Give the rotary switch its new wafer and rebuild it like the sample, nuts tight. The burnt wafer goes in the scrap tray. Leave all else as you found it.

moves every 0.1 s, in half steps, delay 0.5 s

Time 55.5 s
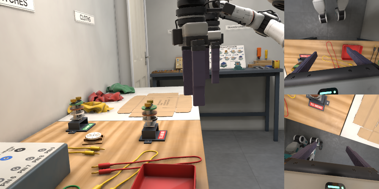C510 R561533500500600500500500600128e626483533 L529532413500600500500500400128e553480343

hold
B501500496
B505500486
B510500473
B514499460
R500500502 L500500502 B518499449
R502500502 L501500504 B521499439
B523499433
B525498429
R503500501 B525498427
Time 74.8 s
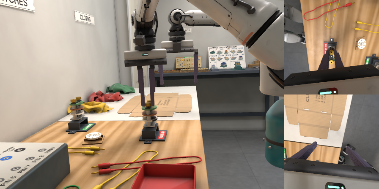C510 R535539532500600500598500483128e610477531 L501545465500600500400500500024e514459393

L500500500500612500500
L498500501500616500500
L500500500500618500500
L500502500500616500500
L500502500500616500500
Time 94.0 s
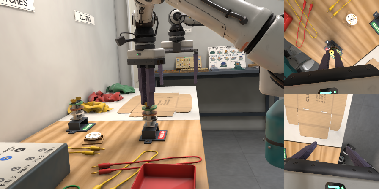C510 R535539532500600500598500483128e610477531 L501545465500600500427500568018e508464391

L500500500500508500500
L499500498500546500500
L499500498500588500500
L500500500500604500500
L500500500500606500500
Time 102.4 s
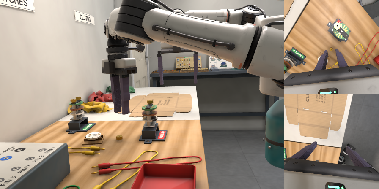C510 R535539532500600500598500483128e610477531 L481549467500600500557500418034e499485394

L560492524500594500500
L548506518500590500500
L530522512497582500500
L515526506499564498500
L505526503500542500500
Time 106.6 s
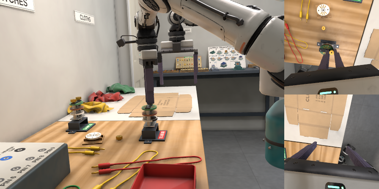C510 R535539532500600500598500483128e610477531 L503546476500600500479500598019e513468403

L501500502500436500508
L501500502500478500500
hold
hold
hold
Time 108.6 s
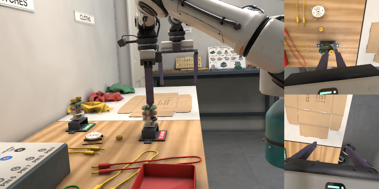C510 R535539532500600500598500483128e610477531 L504545477500600500515500599027e509472402

L501500502500616500500
L500500500500618500500e494512499
L500500500500618500500
L500500500500616500500
L499500498500616500500
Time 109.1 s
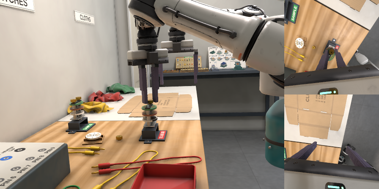C510 R535539532500600500598500483128e610477531 L504546476500600500595500530027e506477401

L500500500499616498500
L500500500499618498500
L501502502500618500500e498508504
L500500500501616502500
L500498500500616500500
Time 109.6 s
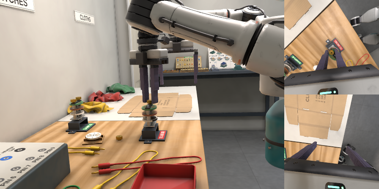C510 R535539532500600500598500483128e610477531 L504546476499600500569501427027e504481401

L500500500500616500500
L500502500500610500473
L500500500498568501500
L500500500500522500500
hold
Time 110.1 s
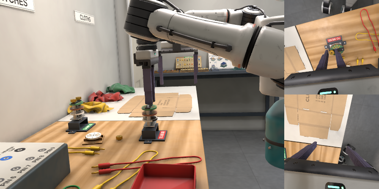C510 R535539532500600500598500483128e610477531 L504546477500600501464500407027e502485401

L501500502500500500500
hold
hold
hold
L501500502500450500500
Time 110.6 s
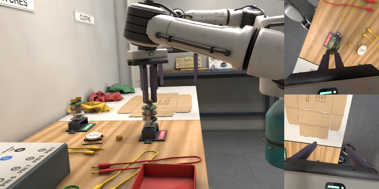C510 R535539532500600500598500483128e610477531 L503545476500600500410500456019e502488402

L501500502500400500500
L501500502500384500500e506482498
L500500500500384500500
L500500500500384500500
L500500500500382500500
L500500500500382500500
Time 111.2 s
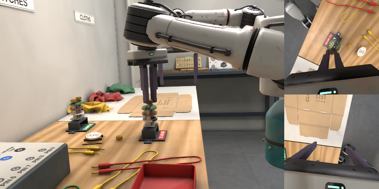C510 R535539532500600500598500483128e610477531 L503545476500600500418500443018e502487402

L500500500500384500500
L500500500500384500500e507482499
L500500500500382500500
L500500500500382500500
L502500499500384500500
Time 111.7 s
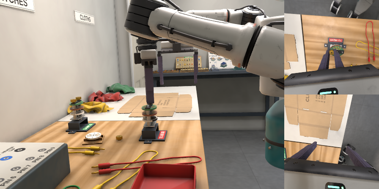C510 R535539532500600500598500483128e610477531 L504545476500600500515500401018e503483401

L502500499500384500500
L502500499500384500500e511478501
L502500499500382500500
L502500499500382500500
L502500499499384498500
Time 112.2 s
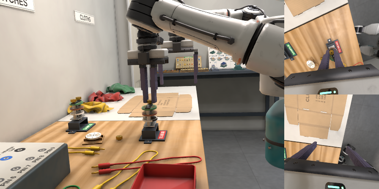C510 R535539532500600500598500483128e610477531 L503545477500600500598500482018e505479401

L502500499499384498500
L503500500500384500500e518476504
L503500500500382500500
L503500500500382500500
L503500500500384500500
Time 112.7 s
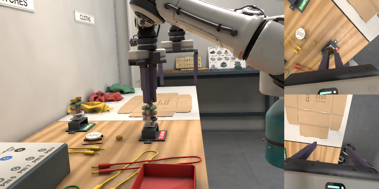C510 R535539532500600500598500483128e610477531 L503545477500600500559500580018e508474402

L503500500500384500500
L503500500500384500500
L501500502500384500500
L501500502500392500510e527478512
L501500502500432500509
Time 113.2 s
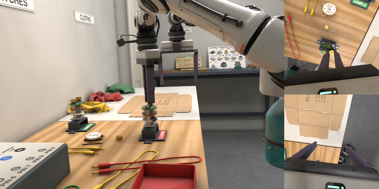C510 R535539532500600500598500483128e610477531 L503545476500600500463500593018e512469402

hold
hold
L500500500500508500500
L500500500500550500500
L499500498500594500500
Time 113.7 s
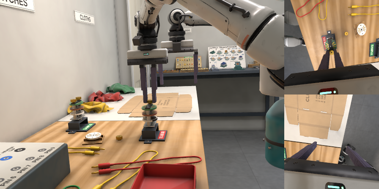C510 R535538532500600500598500483128e610477531 L503545476500600500401500511018e518463404

L499500498500614500500
L500500500500616500500
L500500500500616500500
L500500500500616500500
L500500500500618500500
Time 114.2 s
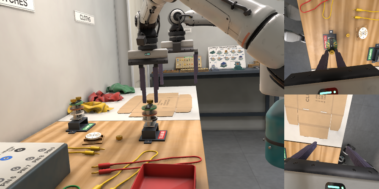C510 R535539532500600500598500483128e610477531 L504545477500600500401500517027e517463404

L498500501500618500500
L498500501500616500500e489516499
L500502500500616500500
L502502499500616500500
L500500500500616500500
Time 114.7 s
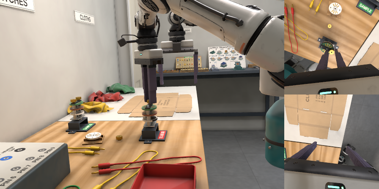C510 R535539532500600500598500483128e610477531 L504545476500600500470500595027e511470402

L500500500500618500500
L500500500502618499500
L500500500500616500500e493512498
L500500500500616500500
L500500500500616500500
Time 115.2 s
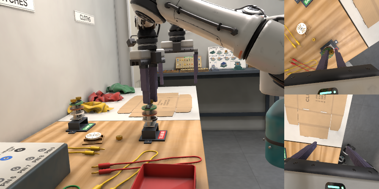C510 R535539532500600500598500483128e610477531 L504545477500600500580500560027e507476402

L500500500500616500500
L500500500500618500500
L500502500500618500500
L500500500500616500500e498506501
L500500500500616500500
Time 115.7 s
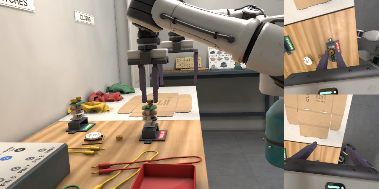C510 R535539532500600500598500483128e610477531 L504545477500600500593500464027e505480401

L500500500500616500500
L500500500498618501500
L500500500498618501500
L501500502500608500473
L500500500500566500500
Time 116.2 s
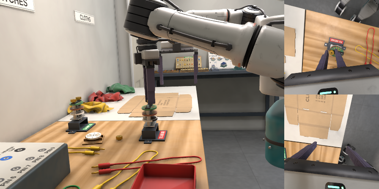C510 R535539532500600500598500483128e610477531 L503546476500600500508500400027e503484401

L499500498500522500500
L500500500500504500500
hold
hold
hold
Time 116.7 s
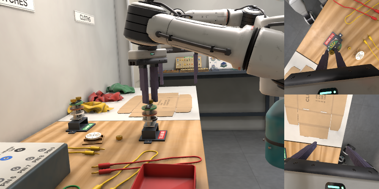C510 R535539532500600500598500483128e610477531 L504545477500600500415500447027e502487402

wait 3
L501502502
hold
hold
L501502502500450500500
L501502502500400500500
L501502502500384500500e506484501
L501502502500384500500
L501502502500384500500
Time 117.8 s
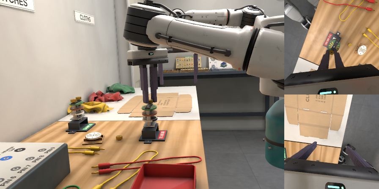C510 R535539532500600500598500483128e610477531 L503545476500600500410500456019e502488402

L501502502500382500500
L500502500500382500500
L500502500500384500500e506484498
L500502500500384500500
L500502500500382500500
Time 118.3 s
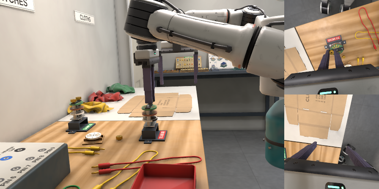C510 R535539532500600500598500483128e610477531 L503545476500600500493500400019e503484402

L500502500500382500500
L500502500500384500500e508482501
L500502500500384500500
L500502500500382500500
L501502502500382500500
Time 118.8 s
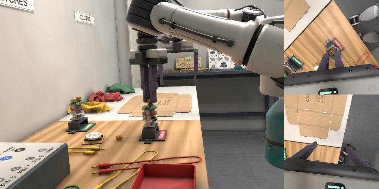C510 R535539532500600500598500483128e610477531 L503545476500600500580500441019e504481402

L501502502500384500500
L501502502500384500500e514478502
L501502502500384500500
L501502502500384500500
L501502502500382500500
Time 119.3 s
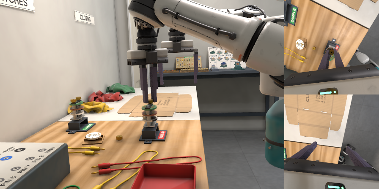C510 R535539532500600500598500483128e610477531 L503545476500600500582500557019e507476402

L501502502500382500500
L501502502500384500500
L501502502500384500500e523476507
L501502502500384500500
L501502502500384500500
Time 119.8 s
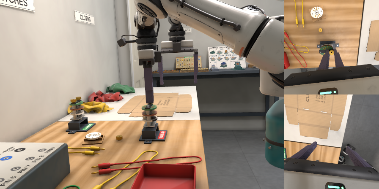C510 R535539532500600500598500483128e610477531 L503545476500600500497500600019e509472402

L501502502500392500510
L501502502500432500508
L501502502500476500500
hold
hold
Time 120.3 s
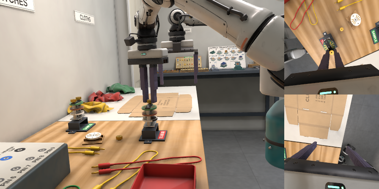C510 R535539532500600500598500483128e610477531 L503545476500600500409500541019e515466403

hold
L500500500500510500500
L500500500500550500500
L500500500500594500500
L497500500500612500500
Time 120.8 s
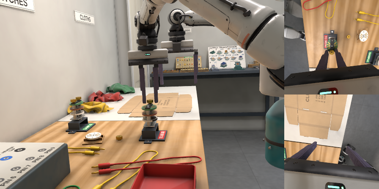C510 R535539532500600500598500483128e610477531 L504546477500600500400500500027e518463404

L497500500500616500500
L500500500500618500500
L500500500500618500500
L500500500500616500500e488514497
L500500500500616500500
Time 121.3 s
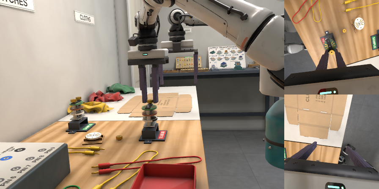C510 R535539532500600500598500483128e610477531 L504546477500600500417500556027e514467403

L502500499500616500500
L500502500500616500500
L500502500500618500500
L500500500500618500500
L500500500500616500500
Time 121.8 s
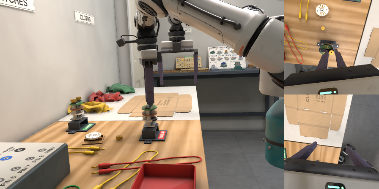C510 R535538532500600500598500483128e610477531 L503545477500600500504500600027e510471402

L498500501502616499500e493512498
L500500500500616500500
L500500500500616500500
L500500500500618500500
L500500500500618500500
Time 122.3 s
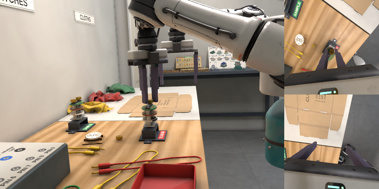C510 R535539532500600500598500483128e610477531 L504545476500600500592500540027e506477402

L500500500500616500500
L500500500500616500500
L500500500500616500500
L500502500500616500500e497508502
L500500500498618501500
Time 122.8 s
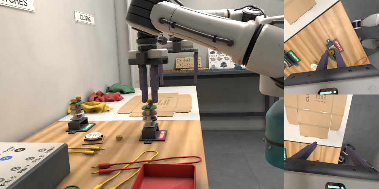C510 R535539532500600500598500483128e610477531 L503545477500600500576500435027e504481401

L500500500498618501500
L501502502500616500500
L500500500500608500473
L500500500500568500500
hold
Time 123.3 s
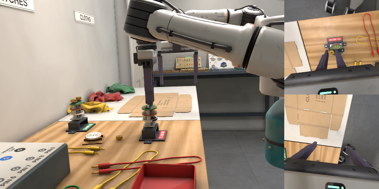C510 R535538532500600500598500483128e610477531 L503545477500600500475500403027e502485401

L500500500
L500500500500500500500
hold
hold
hold
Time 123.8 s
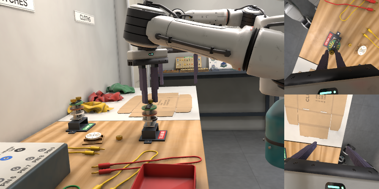C510 R535539532500600500598500483128e610477531 L503546477500600500410500456020e501488402

L500500500500450500500
L500500500500400500500e504486499
L501500502500384500500
L501500502500384500500
L501500502500384500500
L501500502500384500500
L501500502500382500500e507482499
L501500502500382500500
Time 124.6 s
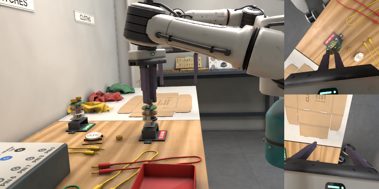C510 R535539532500600500598500483128e610477531 L503546477500600500433500426019e502487402

L501500502500384500500
L501500502500384500500
L501500502500384500500
L501500502500382500500
L501500502500382500500e510480500
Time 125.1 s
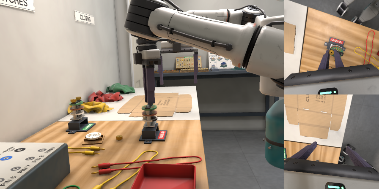C510 R535539532500600500598500483128e610477531 L503546476500600500537500407019e503483402

L501500502500384500500
L501500502501384502500
L501500502501382502500
L501500502500382500500
L500500503500384500500e515478503
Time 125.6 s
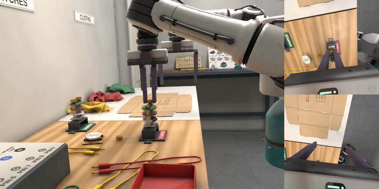C510 R535539532500600500598500483128e610477531 L503546476500600499600500493019e505480402

L500500503500384500500
L501500502500384500500
L500500500500382500500
L500500500500382500500
L500500500500384500500e523476507
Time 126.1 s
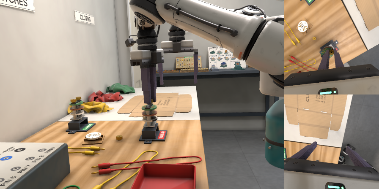C510 R535539532500600500598500483128e610477531 L504546476500600500550500587019e507475402

L500500500500384500500
L500500500500384500500
L500500500500392500510
L500500500500432500508
hold
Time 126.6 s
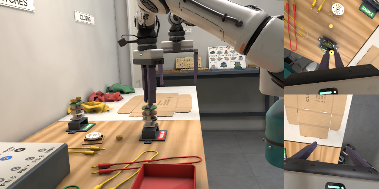C510 R535539532500600500598500483128e610477531 L504545477500600500444500583019e512469402

hold
L500498500498508501500
L500498500498550501500
L500500500500594500500
L497502500500612500500
